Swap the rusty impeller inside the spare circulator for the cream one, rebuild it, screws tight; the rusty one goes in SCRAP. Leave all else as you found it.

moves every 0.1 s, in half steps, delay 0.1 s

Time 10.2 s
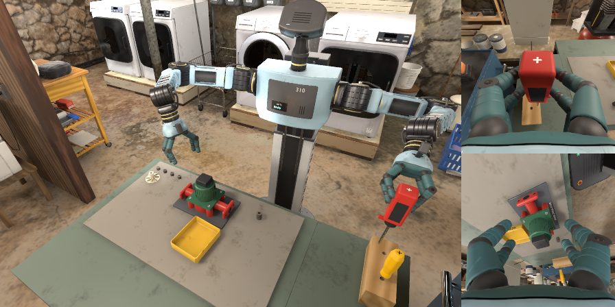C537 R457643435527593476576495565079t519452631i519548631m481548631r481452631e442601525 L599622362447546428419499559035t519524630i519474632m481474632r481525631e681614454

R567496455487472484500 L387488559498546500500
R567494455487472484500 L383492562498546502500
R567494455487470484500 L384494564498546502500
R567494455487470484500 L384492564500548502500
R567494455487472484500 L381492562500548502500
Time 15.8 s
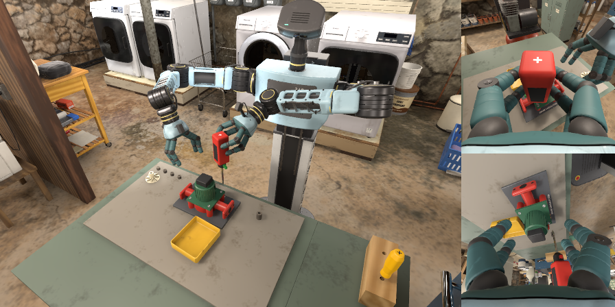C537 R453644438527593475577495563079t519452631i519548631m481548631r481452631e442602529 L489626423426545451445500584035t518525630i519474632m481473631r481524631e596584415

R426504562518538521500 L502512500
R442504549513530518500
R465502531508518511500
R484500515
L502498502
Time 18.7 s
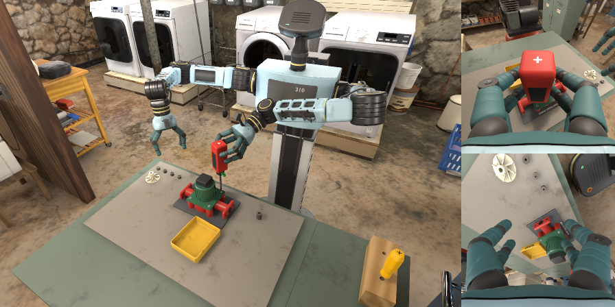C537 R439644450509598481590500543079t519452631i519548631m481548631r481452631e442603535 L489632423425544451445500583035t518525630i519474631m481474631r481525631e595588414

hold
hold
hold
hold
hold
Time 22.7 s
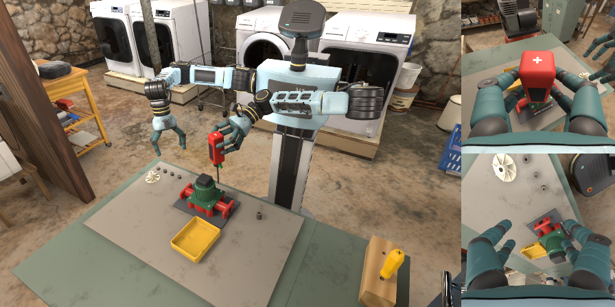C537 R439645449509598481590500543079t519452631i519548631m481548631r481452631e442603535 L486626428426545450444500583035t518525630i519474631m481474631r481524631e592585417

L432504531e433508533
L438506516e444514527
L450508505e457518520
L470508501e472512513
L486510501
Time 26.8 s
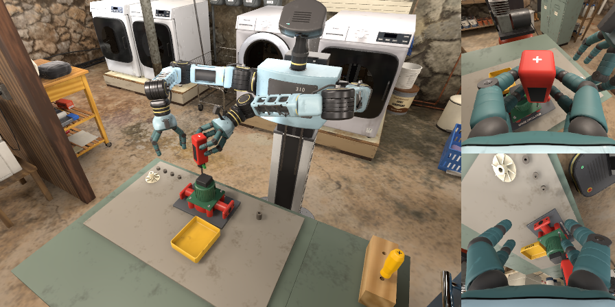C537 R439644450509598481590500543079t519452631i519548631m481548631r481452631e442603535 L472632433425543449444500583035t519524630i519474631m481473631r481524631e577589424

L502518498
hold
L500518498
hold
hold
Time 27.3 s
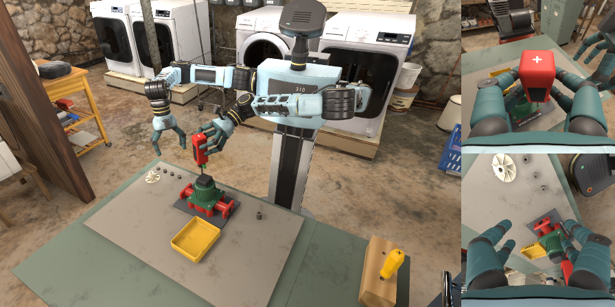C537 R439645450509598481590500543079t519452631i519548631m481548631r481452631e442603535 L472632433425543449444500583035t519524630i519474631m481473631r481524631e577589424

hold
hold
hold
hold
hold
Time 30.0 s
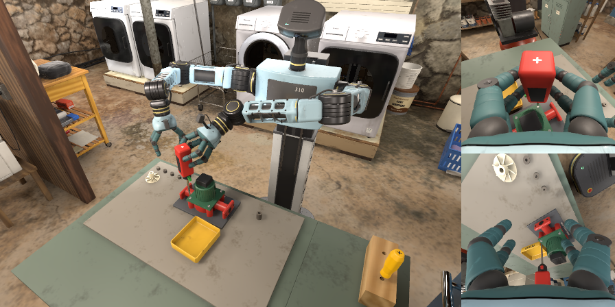C537 R439645449509598481590500543079t519452631i519548631m481548631r481452631e442603535 L461629415426545451445500583035t519524630i519474631m481473631r481524631e576592423

L504514501
L504514501
L505514503
L504514501
L504516501
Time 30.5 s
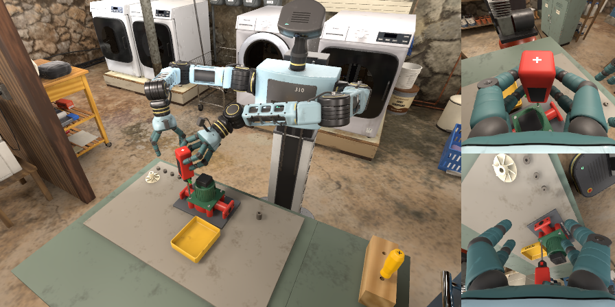C537 R439645449509598481590500543079t519452631i519548631m481548631r481452631e442603535 L461632415425545451445500583035t519524630i519474631m481473631r481524631e575593423

L502516500
hold
hold
hold
R500500498
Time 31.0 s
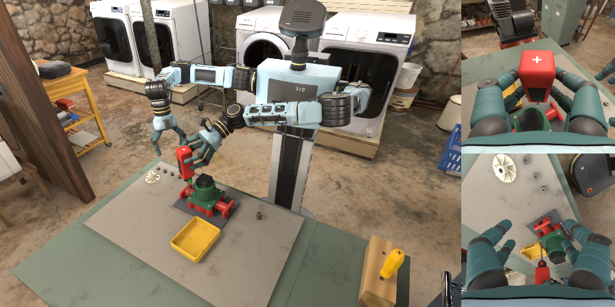C537 R440645450509598481590500543079t519452631i519548631m481548631r481452631e442603535 L461632415425544450445500583035t519524630i519473631m481474631r481524631e575594423

hold
hold
hold
hold
hold
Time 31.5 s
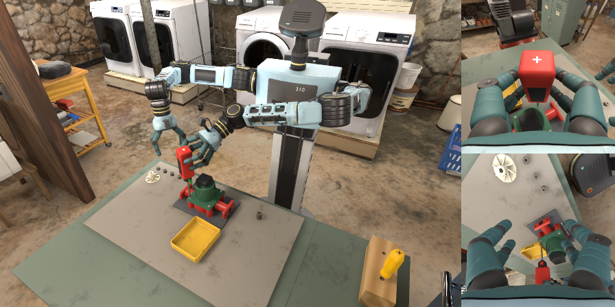C537 R439645450509598481590500543079t519452631i519548631m481548631r481452631e442603535 L461632415425544450445500583035t519524630i519473631m481473631r481524631e575594423

hold
hold
hold
L500516498
hold
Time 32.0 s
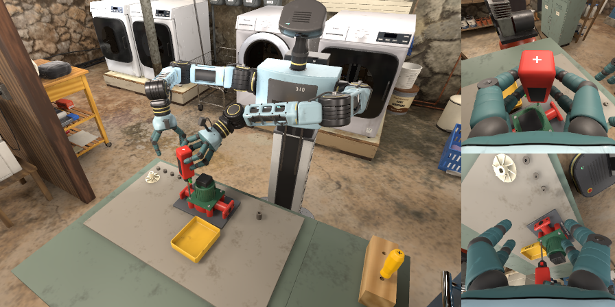C537 R439645450509598481590500543079t519452631i519548631m481548631r481452631e442603535 L461632415425544450445500583035t519524630i519473631m481473631r481524631e575594423

L500516498
hold
L500516498
hold
hold
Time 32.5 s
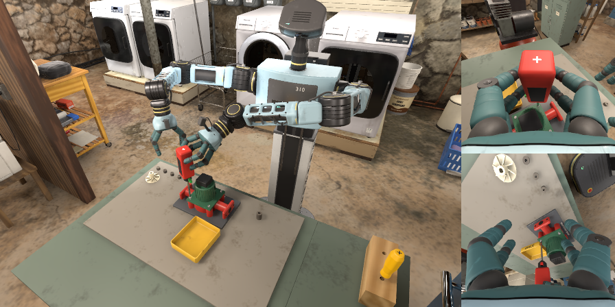C537 R439645450509598481590500543079t519452631i519548631m481548631r481452631e442603535 L461632415425544450445500583035t519524630i519473631m481473631r481524631e575594423

hold
hold
hold
L500516498
hold
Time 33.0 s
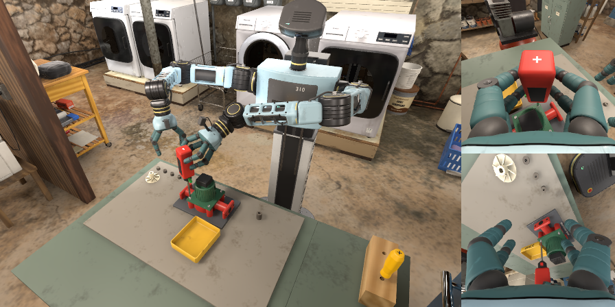C537 R439644450509598481590500543079t519452631i519548631m481548631r481452631e442603535 L461632415425544450445500583035t519524630i519473631m481473631r481524631e575594423

hold
hold
hold
hold
hold
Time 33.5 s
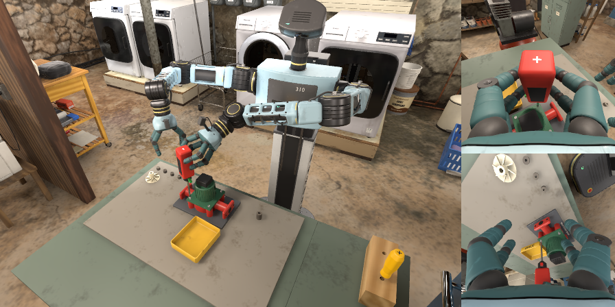C537 R439645450509598481590500543079t519452631i519548631m481548631r481452631e442603535 L461632415425544450445500583035t519524630i519473631m481473631r481524631e575594423

hold
L500506500
L500494500
L500480500
L504468497e503476506
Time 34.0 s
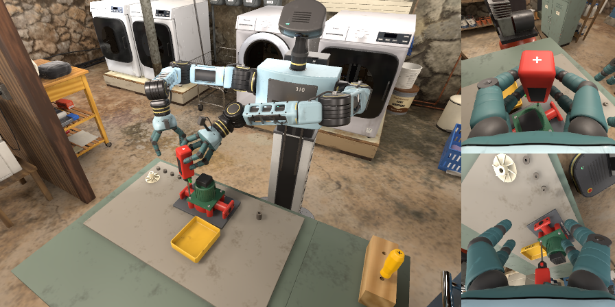C537 R439645449509598481590500543079t519452631i519548631m481548631r481452631e442603535 L461631415425544451445500583035t519524630i519473631m481473631r481524631e575593423

L514464487e514478497
L526472475e521484490
L539482456
L549490446
L563496454
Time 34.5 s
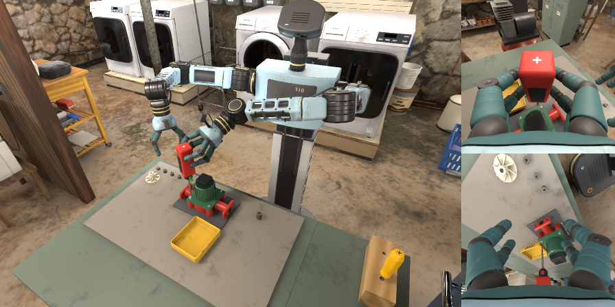C537 R439645449509598481590500543079t519452631i519548631m481548631r481452631e442603535 L464626410425545451445500583035t519524630i519473631m481473631r481524631e581590420

L574502472
L572506491
L561508499
L539510503
L521512502
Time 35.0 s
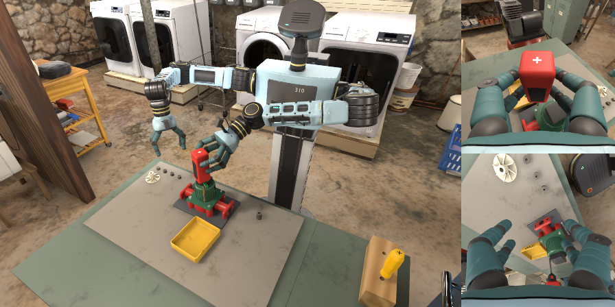C537 R439645449509598481590500543079t519452631i519548631m481548631r481452631e442603535 L477627405425545451445500583035t519524630i519473631m481473631r481524631e593589415

hold
hold
hold
hold
hold
L502504502
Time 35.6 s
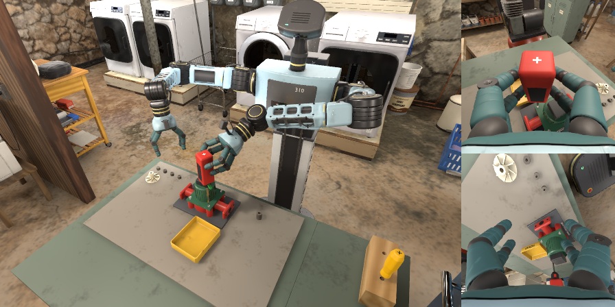C537 R439645449509598481590500543079t519452631i519548631m481548631r481452631e442603535 L479629405426545451445500583035t519524630i519473631m481473631r481524631e593590414

L502510502
L502514502
L504514501
L504514501
L504514501
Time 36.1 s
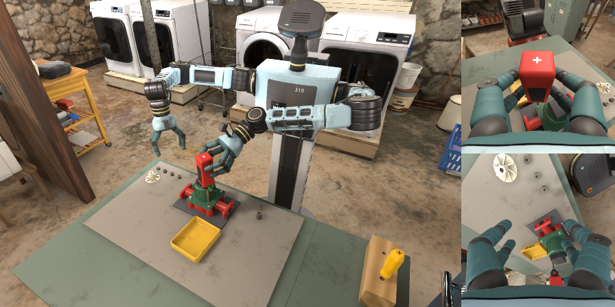C537 R439645449509598481590500543079t519452631i519548631m481548631r481452631e442603535 L478632405426545451445500583035t519524630i519473631m481473631r481524631e593591414

L504514501
L504514501
L502514502
hold
hold
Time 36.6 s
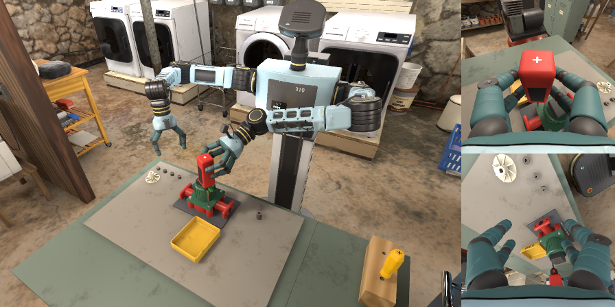C537 R439645450509598481590500543079t519452631i519548631m481548631r481452631e442603535 L479633405425544450445500583035t519524630i519474631m481473631r481524631e593592414

hold
hold
hold
hold
hold
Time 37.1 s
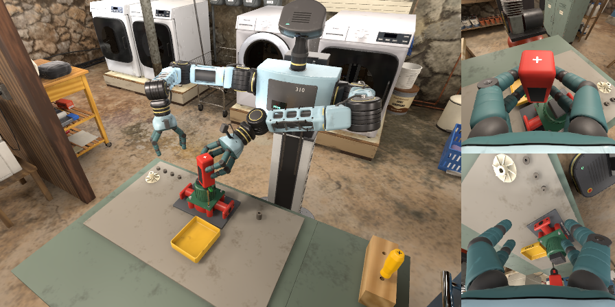C537 R439645450509598481590500543079t519452631i519548631m481548631r481452631e442603535 L479632405425544450445500583035t519524630i519474631m481473631r481524631e593592414

L502514498
hold
hold
hold
L500514498
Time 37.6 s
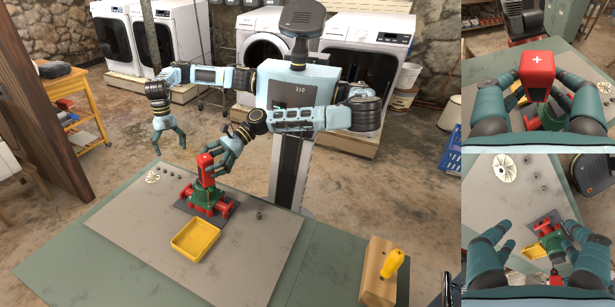C537 R439645450509598481590500543079t519452631i519548631m481548631r481452631e442603535 L479632405425544450445500583035t519524630i519473631m481473631r481524631e593592414

hold
hold
hold
hold
hold
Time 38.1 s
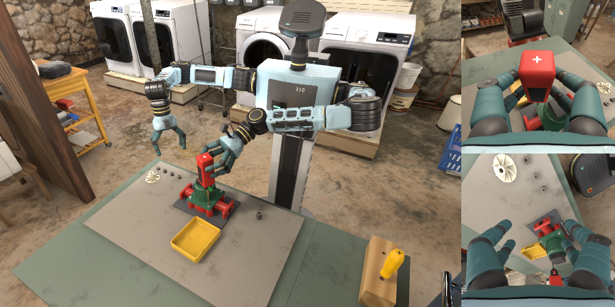C537 R439645450509598481590500543079t519452631i519548631m481548631r481452631e442603535 L479632405425544450445500583035t519524630i519473631m481473631r481524631e593592414

hold
hold
L502516500
L502516500
hold
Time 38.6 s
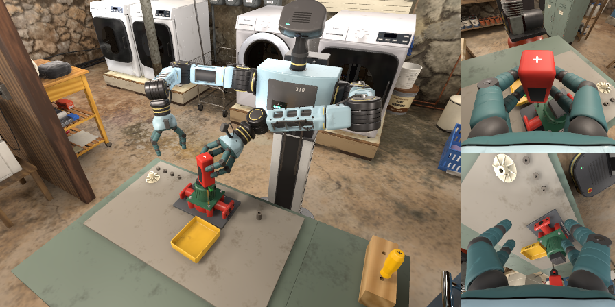C537 R439645450509598481590500543079t519452631i519548631m481548631r481452631e442603535 L479632405425544450445500583035t519524630i519473631m481473631r481524631e593592414

L500516498
hold
hold
hold
hold
